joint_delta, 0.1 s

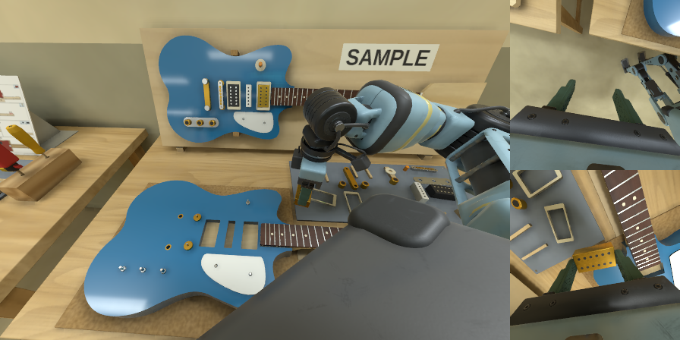R joints 107 71 -71 136 -86 99 25, 354 -300 957, -1 -1 -100, -64 77 -1, 69. L joints 127 85 -78 126 104 -107 8, 354 399 1031, 0 1 -100, -59 -81 0, 70. Torso joints 398. Base. Head -32 45. Camera 186 -43 1305, 60 -37 -71, -53 -85 0

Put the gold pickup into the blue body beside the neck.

R503387501505502513551490 L500501500500500501499499 B500500500 E501500
